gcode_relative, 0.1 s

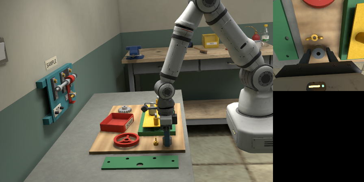R 446 134 31, 0 0 -100, 2 -100 0, 54. Base. Camera 389 1242 589, 15 -95 -29, -99 -13 -8

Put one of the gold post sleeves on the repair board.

G91 G1 X0.0 Y0.0 Z6.4
